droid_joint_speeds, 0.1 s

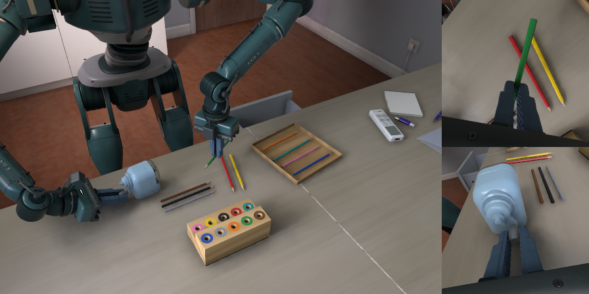R joints 42 45 -75 72 -41 62 -110, 413 -139 28, -15 90 -42, 99 16 -2, 13. L joints 93 32 -124 108 81 -59 25, 394 140 65, 0 1 -100, 79 61 1, 6. Torso joints 409. Base. Camera 1124 -171 762, -70 31 -65, 40 92 0

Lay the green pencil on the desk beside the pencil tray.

[0.00, 0.00, 0.00, 0.00, 0.00, 0.00, 0.00, 0.89, -0.01, 0.20, -0.06, -0.16, 0.05, 0.07, 0.38, 1.00, 0.001, 0.000, 0.000, 0.00]
